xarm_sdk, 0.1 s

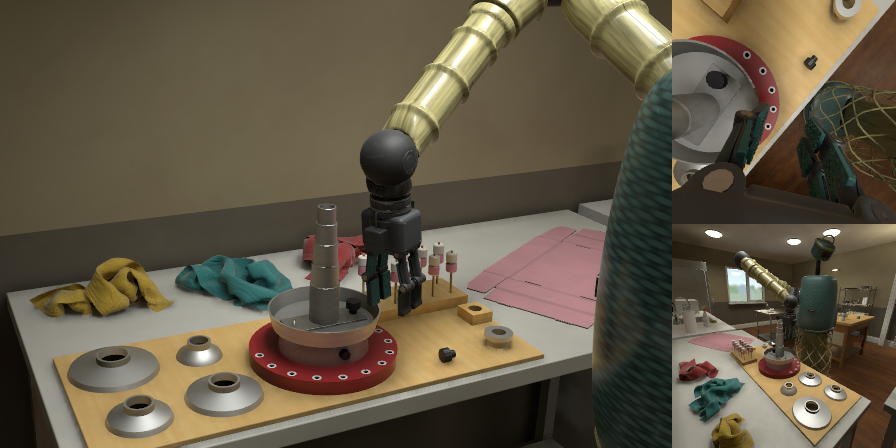R 546 -91 161, -5 -9 -99, -99 13 4, 48. Base. Camera -53 1019 715, 51 -79 -33, -84 -55 3
arm.set_servo_cartesian([545.5, -90.7, 160.6, 177.9, -5.5, -97.2])
arm.set_gripper_position(368)
base.move(0.0, 0.0, 0.0)

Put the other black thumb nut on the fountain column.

arm.set_servo_cartesian([538.0, -120.9, 149.2, 178.5, -6.4, -106.3])
